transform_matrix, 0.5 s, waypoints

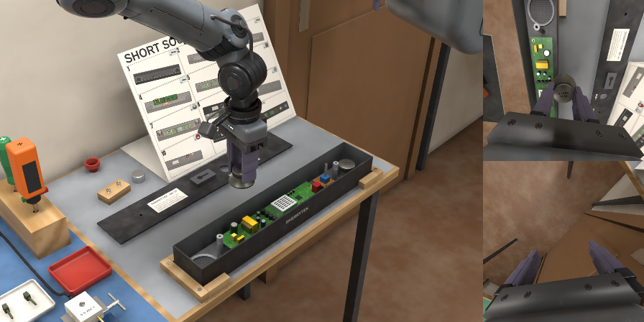R 580 -330 237, 0 0 -100, 35 94 0, 94. L 241 292 126, 0 0 -100, 99 13 0, 36. Base. Camera -614 724 835, 73 -37 -58, -45 -89 0
right matrix: -0.936 0.353 -0.001 0.580 0.353 0.936 0.005 -0.330 0.003 0.004 -1.000 0.237; gripper: 0.094
left matrix: -0.135 0.991 0.003 0.241 0.991 0.135 -0.001 0.292 -0.001 0.003 -1.000 0.126; gripper: 0.036
base: 0.000 0.000 0.000

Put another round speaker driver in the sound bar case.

right matrix: -0.936 0.353 -0.002 0.580 0.353 0.936 0.004 -0.330 0.003 0.003 -1.000 0.237
left matrix: -0.275 0.961 0.003 0.156 0.961 0.275 -0.001 0.404 -0.002 0.002 -1.000 0.135; gripper: 0.000
